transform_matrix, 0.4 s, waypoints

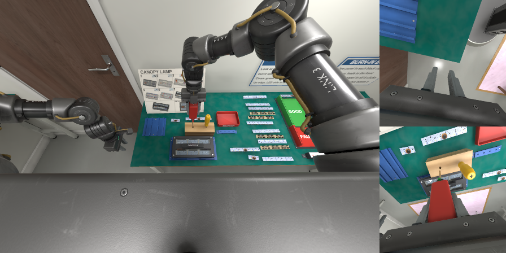R 493 -19 251, -31 0 -95, 0 -100 0, 42. L 351 350 142, 0 0 -100, -100 -1 0, 27. Base. Camera 116 0 782, 48 0 -88, 0 -100 0
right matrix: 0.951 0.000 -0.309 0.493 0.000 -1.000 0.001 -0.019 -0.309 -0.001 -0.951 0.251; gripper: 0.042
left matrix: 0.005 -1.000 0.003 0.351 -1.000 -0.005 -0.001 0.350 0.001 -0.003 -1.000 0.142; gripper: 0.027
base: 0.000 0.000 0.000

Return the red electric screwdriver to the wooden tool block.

right matrix: 0.951 0.009 -0.310 0.494 0.008 -1.000 -0.002 -0.022 -0.310 -0.001 -0.951 0.244; gripper: 0.032
left matrix: 0.006 -1.000 0.003 0.351 -1.000 -0.006 -0.001 0.350 0.001 -0.003 -1.000 0.141
